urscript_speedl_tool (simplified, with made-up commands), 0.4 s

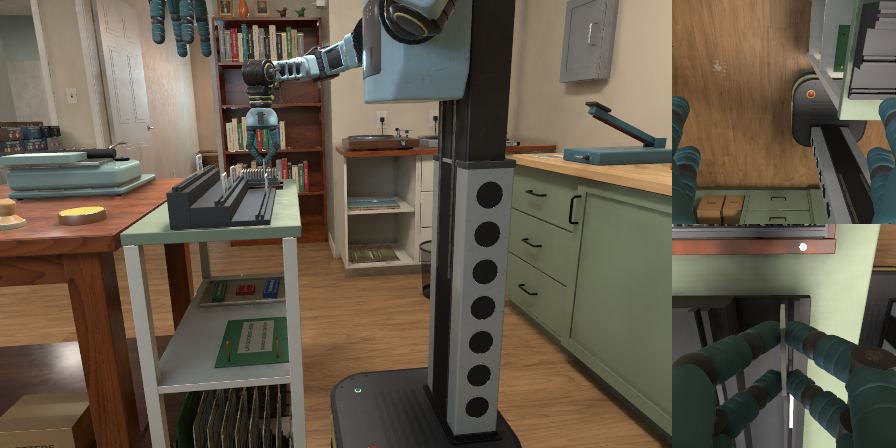R -198 109 1198, 0 100 0, 99 0 11, 0, tips 19 -7 130, 19 6 131, -19 7 131, -19 -7 131. L -215 -109 676, 0 100 0, -10 0 99, 112, tips 19 66 131, 19 -66 131, -19 -66 131, -19 66 131. Base. Camera 1005, -1 24 97, 100 2 0

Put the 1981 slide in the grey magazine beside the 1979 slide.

right: speedl(in_tool([0.180, -0.132, -0.031, 0.00, 0.00, 0.00]), a=5)
right: rq_move(255)
right: set_thumb([0.000, 0.017, -0.014])
right: set_index([0.000, -0.022, -0.021])
right: set_middle([0.000, -0.023, -0.023])
right: set_ring([0.000, 0.022, -0.023])
left: speedl(in_tool([0.000, 0.001, 0.000, 0.00, 0.00, 0.00]), a=5)
left: rq_move(0)
left: set_thumb([0.000, 0.000, 0.000])
left: set_index([0.000, 0.000, 0.000])
left: set_middle([0.000, 0.000, 0.000])
left: set_ring([0.000, 0.000, 0.000])
set_base([0.000, 0.000, 0.000])
